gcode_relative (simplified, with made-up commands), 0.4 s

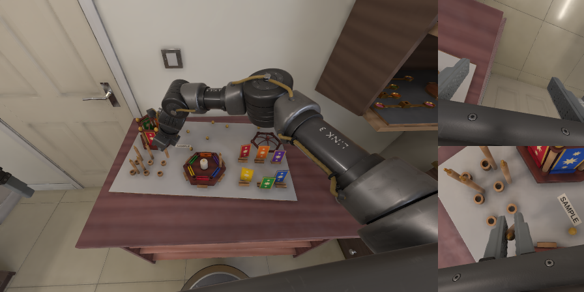R 610 148 138, 23 39 -89, 86 -50 1, 11. L 390 494 263, 0 0 -100, 0 100 0, 110. Base. Camera 127 -10 659, 65 -10 -75, -15 -99 0

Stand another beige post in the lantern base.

T1 G91 G1 X7.3 Y-95.7 Z-11.8 A0.0 B0.0 C0.0 S0.0
